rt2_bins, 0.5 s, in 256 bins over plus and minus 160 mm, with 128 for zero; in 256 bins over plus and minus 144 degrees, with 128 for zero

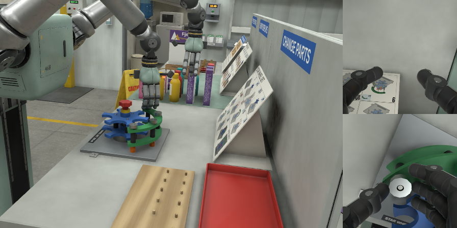R 447 110 119, -1 0 -100, 49 -87 0, 26, tips 0 -22 145, 23 19 147, 0 21 147, -23 20 146. L 588 327 215, 0 -1 -100, 0 100 -1, 41, tips 0 30 145, 23 -102 129, 0 -28 146, -23 -100 131. Base. Camera 704 -1021 495, -13 93 -34, 98 16 6

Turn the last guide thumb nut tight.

0 128 128 128 128 128 109 241 128 135 125 128 123 126 128 125 126 128 125 126 128 128 128 128 128 128 172 128 128 128 128 128 128 128 128 128 128 128 128 128 128 128
